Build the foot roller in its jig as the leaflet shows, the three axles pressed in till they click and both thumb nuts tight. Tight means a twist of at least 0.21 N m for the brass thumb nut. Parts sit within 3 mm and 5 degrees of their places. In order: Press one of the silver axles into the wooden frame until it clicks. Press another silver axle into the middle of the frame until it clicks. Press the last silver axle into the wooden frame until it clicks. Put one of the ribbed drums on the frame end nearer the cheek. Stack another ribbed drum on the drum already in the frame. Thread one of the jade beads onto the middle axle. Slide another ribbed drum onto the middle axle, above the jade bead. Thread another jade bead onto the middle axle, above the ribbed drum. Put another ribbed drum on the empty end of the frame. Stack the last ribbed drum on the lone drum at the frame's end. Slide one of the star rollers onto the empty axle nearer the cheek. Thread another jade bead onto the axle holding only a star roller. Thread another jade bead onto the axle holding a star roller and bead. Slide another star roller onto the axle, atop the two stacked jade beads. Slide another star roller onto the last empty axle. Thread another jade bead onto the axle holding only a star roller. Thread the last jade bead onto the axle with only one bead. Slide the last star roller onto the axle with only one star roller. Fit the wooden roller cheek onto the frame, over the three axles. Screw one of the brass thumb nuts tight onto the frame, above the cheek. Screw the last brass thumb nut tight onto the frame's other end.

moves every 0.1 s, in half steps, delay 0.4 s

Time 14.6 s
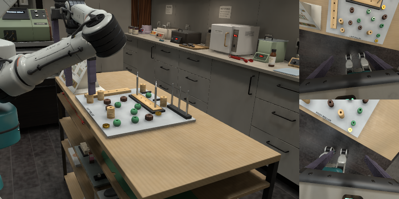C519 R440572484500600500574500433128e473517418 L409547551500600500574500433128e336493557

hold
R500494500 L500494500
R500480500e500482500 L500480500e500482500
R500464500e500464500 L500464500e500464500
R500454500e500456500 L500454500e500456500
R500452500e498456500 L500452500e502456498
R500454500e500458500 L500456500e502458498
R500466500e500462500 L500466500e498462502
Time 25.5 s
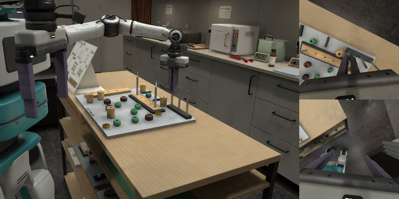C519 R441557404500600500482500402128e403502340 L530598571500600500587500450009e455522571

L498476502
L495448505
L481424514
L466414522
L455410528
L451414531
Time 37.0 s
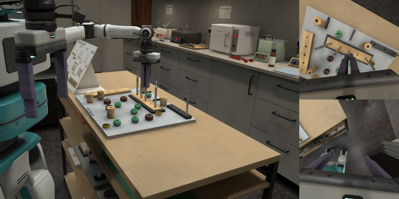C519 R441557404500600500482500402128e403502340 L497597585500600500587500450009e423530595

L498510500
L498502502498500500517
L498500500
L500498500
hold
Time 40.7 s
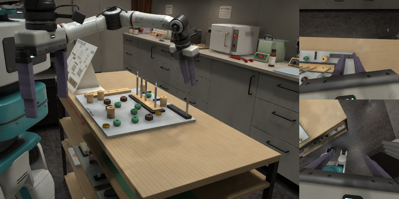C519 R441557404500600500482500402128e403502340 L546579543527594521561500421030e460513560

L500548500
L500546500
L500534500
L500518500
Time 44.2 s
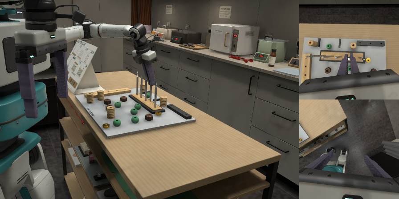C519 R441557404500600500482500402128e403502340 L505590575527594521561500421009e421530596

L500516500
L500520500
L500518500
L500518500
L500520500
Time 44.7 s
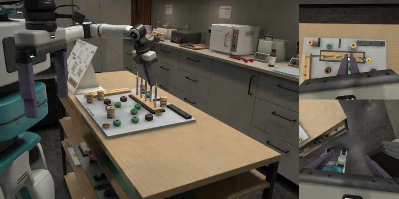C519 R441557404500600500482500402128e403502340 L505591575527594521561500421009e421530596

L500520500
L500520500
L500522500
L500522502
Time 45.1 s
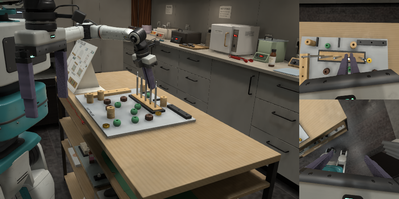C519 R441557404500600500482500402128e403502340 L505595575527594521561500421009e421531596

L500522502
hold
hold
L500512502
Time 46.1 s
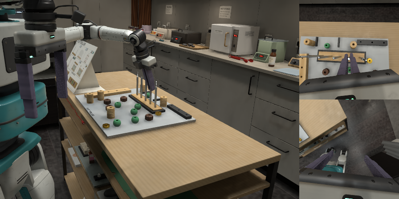C519 R441557404500600500482500402128e403502340 L505596575527594521561500421009e421531596

hold
hold
hold
L500474500
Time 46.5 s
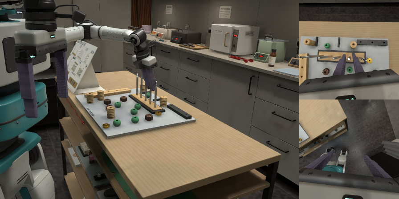C519 R441557404500600500482500402128e403502340 L505596575526594521561500421026e421531596

L498448500500500500520
L483434506498496500500
L464438512496488501500
L443470520493478504500
L426506526489470506500
L414528528488466509500
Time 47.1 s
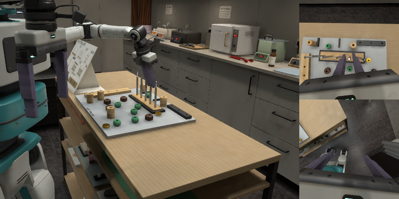C519 R441557404500600500482500402128e403502340 L505590575527594521561500421026e421530596

L412532529487464507500
L410534527489464506500
L410534527489466508500e429552501
L412534527488466509500e428540497
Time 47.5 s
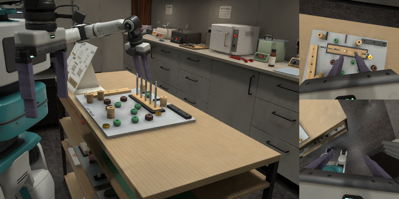C519 R441557404500600500482500402128e403502340 L491584579521596518575497433046e409538599

L412534527488466509500e421522494
L410534529488466509500e414500491
L412532529487466507500e407488487
L412532527487464507500e408480483
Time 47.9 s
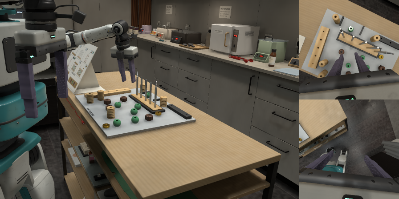C519 R441557404500600500482500402128e403502340 L473591585513598514588495453046e397546600

L416530526489466506500e420486478
L433524520491474506500e439488480
L452518514493482504500e458484484
L475510509496490503500e476482493
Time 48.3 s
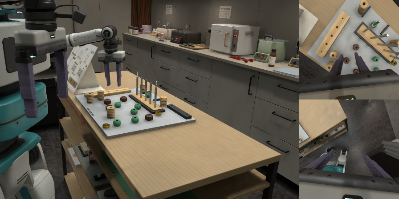C519 R441557404500600500482500402128e403502340 L451599591505600506598497481046e373547596

L493504504e496492499
L500502500
hold
hold
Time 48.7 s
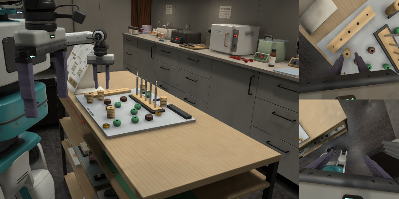C519 R441557404500600500482500402128e403502340 L438604595501600500600499500046e363544593

hold
L500518500
L500536502
L500540502
L500538500
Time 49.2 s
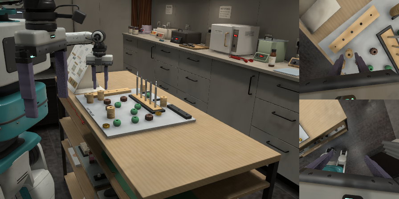C519 R441557404500600500482500402128e403502340 L438604595500600500600500500046e363543593

L500528500e498508498
L498518500
hold
L500502500
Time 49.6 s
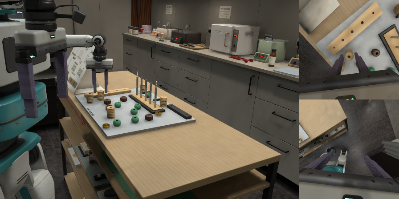C519 R441557404500600500482500402128e403502340 L438610596500600500600500500046e363543593

hold
L500500500500500500460
L500500500500500500460
L500500500500500500460
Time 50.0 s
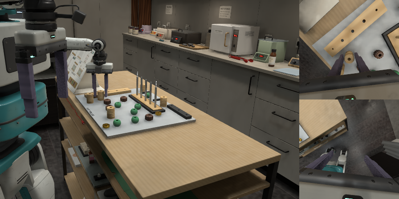C519 R441557404500600500482500402128e403502340 L438614596500600500600500500046e363544593

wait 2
L500500500500500500490
L500500500500500500490
L500500500500500500490
hold
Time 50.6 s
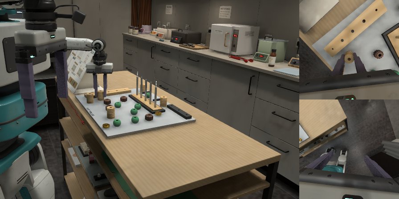C519 R441557404500600500482500402128e403502340 L438615596500600500600500500034e363544593

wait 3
L504474501
L513446503
L532428508500502500500e534494515
L552418514500504502500
L565416517500506502500e571466528
L569420516500506500500e572456524
L569420516500506500500e576464519
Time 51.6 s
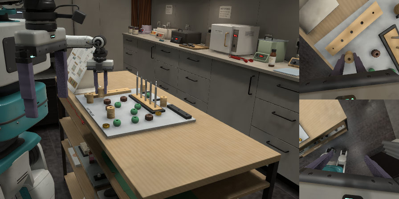C519 R441557404500600500482500402128e403502340 L440607596500600500600500500034e366543594

Re498496500 L571420518502506500500e583466513
L576428519502506500500
L582436520502506500500
L591456524502506500500
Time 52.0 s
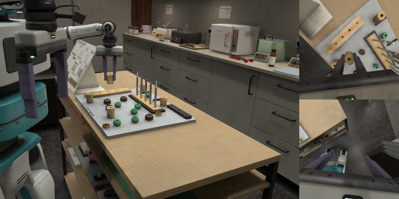C519 R441557404500600500482500402128e403502340 L454588600500600499600500496034e383536600

L593482525502506500500
L576504521502506500500
L550516514
L522514510504502497500
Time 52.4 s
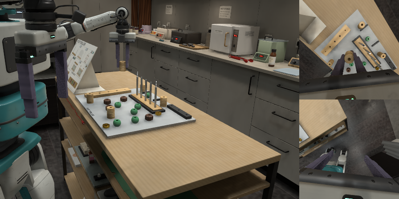C519 R441557404500600500482500402128e403502340 L471573604500600499600500491034e404533600

hold
L498502502
L500502500
hold
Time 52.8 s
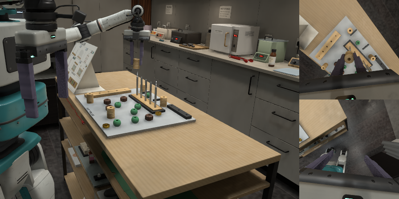C519 R441557404500600500482500402128e403502340 L485574608499600499599501487034e416533598

hold
hold
L500516500
L500532500
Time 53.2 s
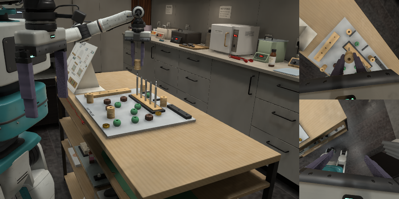C519 R441557404500600500482500402128e403502340 L485574608500600500599500487034e415533598

L498544500
L498552498
L500564498
L500574500
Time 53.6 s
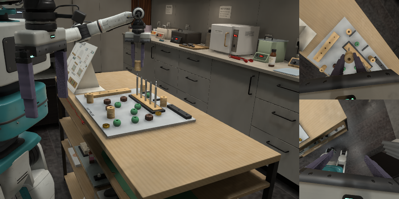C519 R441557404500600500482500402128e403502340 L485577608500600500599500487034e415533598

L500578502
L500576500
L500572500
L500562500
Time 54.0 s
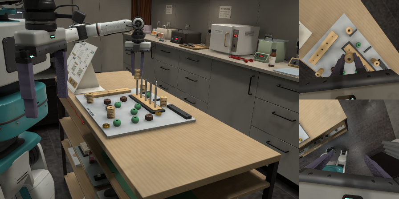C519 R441557404500600500482500402128e403502340 L485592608500600500599500487034e411534599

L500542500
L500520500500500500510
L500508500500500500509
hold
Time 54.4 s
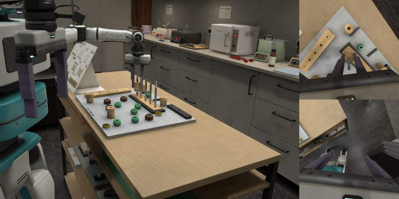C519 R441557404500600500482500402128e403502340 L485608608500600500599500487034e411534599

hold
hold
hold
hold
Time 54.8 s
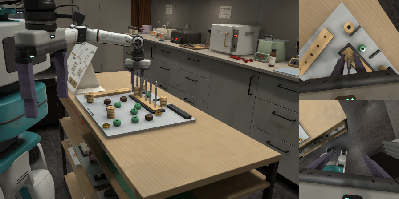C519 R441557404500600500482500402128e403502340 L485611608500600500599500487042e411534599

hold
L500478500
L500452500
L500426500
L501414504500500500503
L506424521
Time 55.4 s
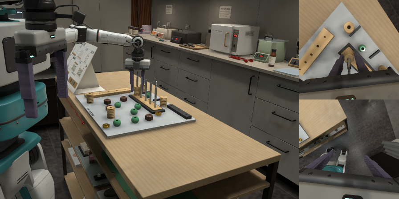C519 R441557404500600500482500402128e403502340 L485610608500600500599500487043e411534599

L513448540
L517494560
L521538571
L522558575
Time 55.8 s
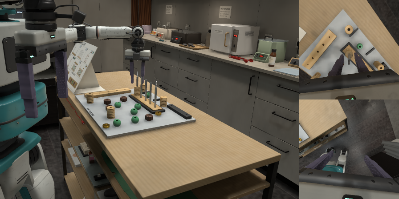C519 R441557404500600500482500402128e403502340 L485596608500600500599500487043e411533599

L520558574
L517546560
L513532542
L507516523
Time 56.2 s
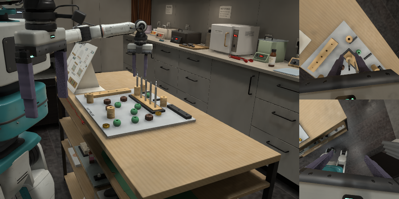C519 R441557404500600500482500402128e403502340 L489593620500600499599500487046e418535597

L504506507
hold
L500502502
hold
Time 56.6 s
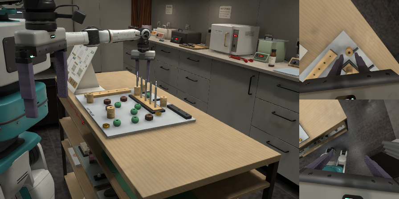C519 R441557404500600500482500402128e403502340 L492604633500600499599500487046e429538593

hold
hold
L500518500
L500534502
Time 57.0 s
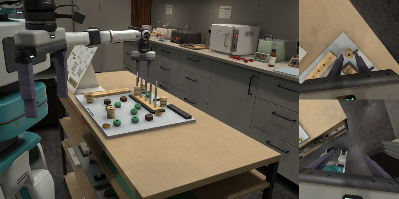C519 R441557404500600500482500402128e403502340 L492604634500600500599500487046e429538593

L500540502e504504499
L500538502
L500528500
L500518500
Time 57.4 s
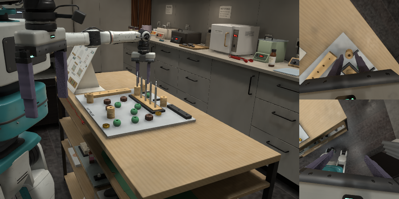C519 R441557404500600500482500402128e403502340 L492607634500600500599500487046e429539593

L500508500
L500502500
hold
L500500500500500500460
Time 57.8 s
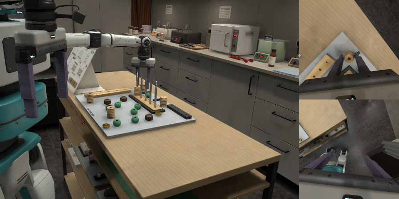C519 R441557404500600500482500402128e403502340 L492614634500600500599500487046e430540592

L500500500500500500460
L500500500500500500460
L500500500500500500464
hold
hold
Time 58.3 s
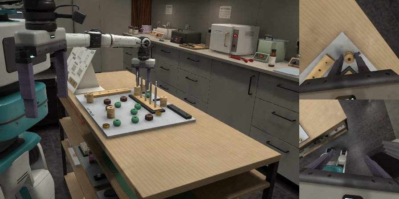C519 R441557404500600500482500402128e403502340 L492615634500600500599500487045e430541592

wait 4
L500474500
L500446498
L496422491
L494408481
L489404470
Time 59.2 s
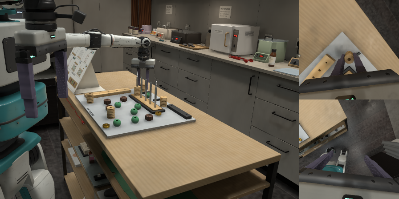C519 R441557404500600500482500402128e403502340 L492614634500600500599500487034e430540592

L487408456
L485412448
L484414444
L482428434
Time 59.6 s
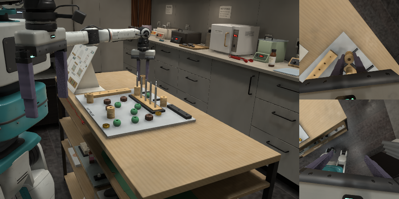C519 R441557404500600500482500402128e403502340 L492599632500600500599500487034e427536594

L481448428
L483482438
L489508457
L495516478
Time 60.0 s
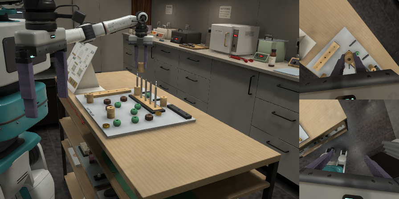C519 R441557404500600500482500402128e403502340 L488577620501600501599499487034e420533597

hold
L500502498
hold
L500502500
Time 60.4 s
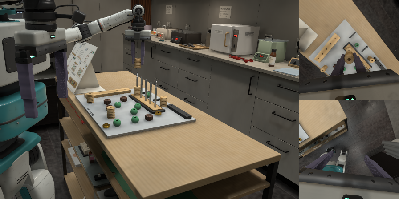C519 R441557404500600500482500402128e403502340 L485573609500600501599500487034e416533598

hold
hold
hold
L500514500
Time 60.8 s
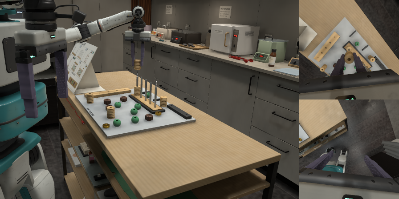C519 R441557404500600500482500402128e403502340 L485574608500600500599500487034e416533598

L500532500
L500544500
L500550500
L500554500
L500554500
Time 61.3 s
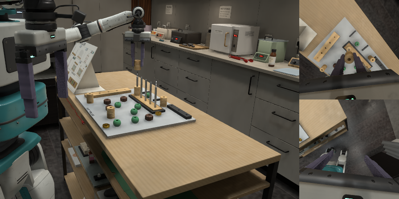C519 R441557404500600500482500402128e403502340 L485577608500600500599500487034e414533598

L500554500
L500550500
L498536500
L500518500500500500510
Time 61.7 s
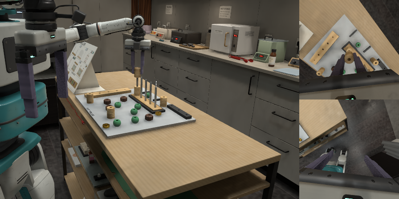C519 R441557404500600500482500402128e403502340 L485587608500600500599500487034e412534599

L500508500500500500509
hold
hold
hold
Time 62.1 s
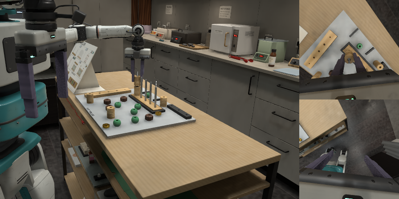C519 R441557404500600500482500402128e403502340 L485597608500600500599500487034e411534599

hold
hold
hold
L500478500
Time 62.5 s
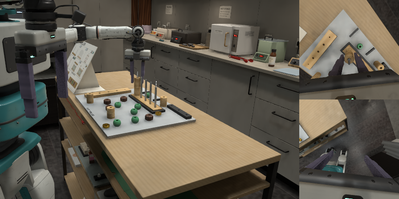C519 R441557404500600500482500402128e403502340 L485598608500600500599500487043e411534599

L500452500
L500428498
L497416495
L484424473
L471446449
L461482431
